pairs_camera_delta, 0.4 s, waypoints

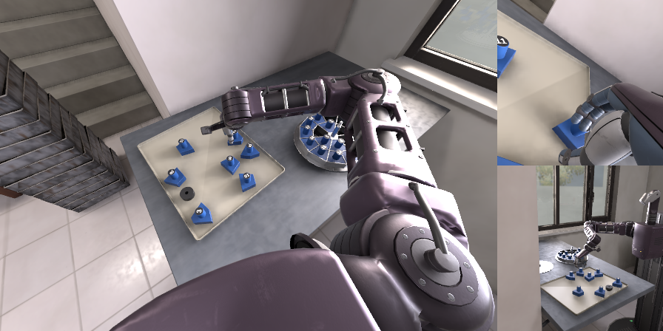R -64 -97 547, 1 55 84, -31 -79 52, 30, tips 13 17 105, 20 61 105, 5 60 105, -8 34 56, -18 33 50. Base. Head -20 57. Camera 511, 0 -54 -84

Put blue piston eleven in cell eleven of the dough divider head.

position x=-171 y=-10 z=+19 rotation rx=+0.7 ry=-4.9 rz=-6.4 grip=-1 thumb thumb_x=+0 thumb_y=+0 thumb_z=+0 index index_x=+0 index_y=+0 index_z=+0 middle middle_x=+0 middle_y=+0 middle_z=+0 ring ring_x=+0 ring_y=+0 ring_z=+0 little little_x=+0 little_y=+0 little_z=+0 | base forward=+0 left=+0 turn_left=+0.0
